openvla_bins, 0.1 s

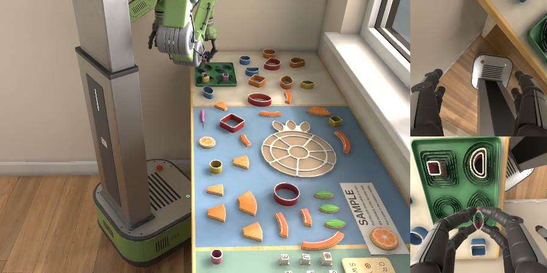R 2 -349 1742, -1 80 60, -100 1 -3, 6, tips 19 -10 146, 18 12 146, -18 11 146, -18 -11 146. L -187 -390 1791, -2 80 59, 70 43 -57, 126, tips 18 74 147, 18 -74 147, -18 -74 147, -18 74 147. Base. Camera 825, 2 -80 -60

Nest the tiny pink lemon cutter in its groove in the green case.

127 129 129 128 128 128 0 128 128 128 128 128 128 128 128 128 128 128 128 128 128 128 128 128 128 255 128 128 128 128 128 128 128 128 128 128 128 128 128 128 128
